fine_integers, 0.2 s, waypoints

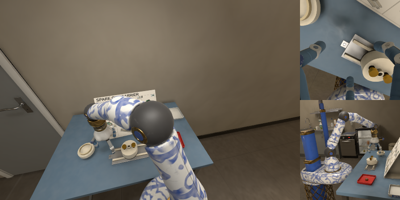R 389 325 113, 0 -1 -100, 7 -100 1, 101, tips 0 -59 147, 50 29 147, -50 29 147. Base. Camera 26 139 678, 79 -11 -60, -14 -99 0
38876,32546,11288,31302,1024,-40,10076,0,-5900,14664,5019,2903,14698,-5027,2926,14692,0,0,0

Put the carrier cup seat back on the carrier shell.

39598,37521,10360,31105,4302,-1,10551,0,-6090,14652,5262,3024,14676,-5277,3060,14667,7,8,3
